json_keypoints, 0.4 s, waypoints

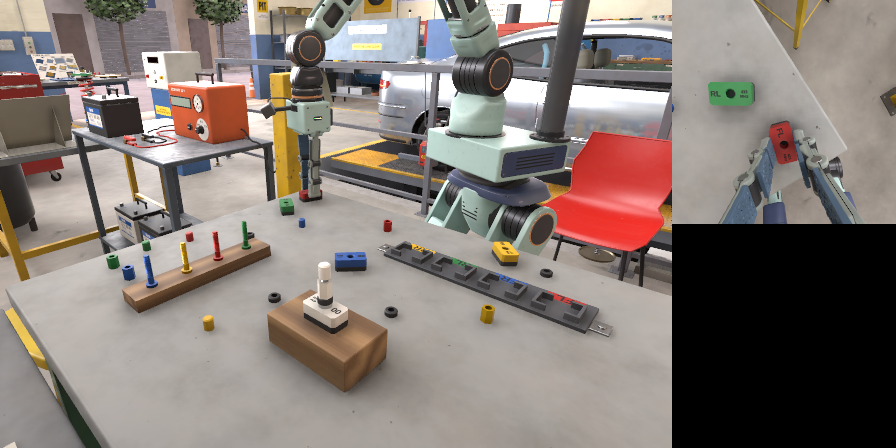R 486 11 913, 0 1 -100, 7 -100 -1, 25. Base. Camera 793 847 1201, -37 -84 -39, -91 40 -1
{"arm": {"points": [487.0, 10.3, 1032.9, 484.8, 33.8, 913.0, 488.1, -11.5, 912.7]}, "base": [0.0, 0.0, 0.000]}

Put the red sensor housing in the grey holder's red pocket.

{"arm": {"points": [486.9, 10.4, 1047.0, 485.8, 21.1, 927.0, 487.3, 1.1, 926.9]}}
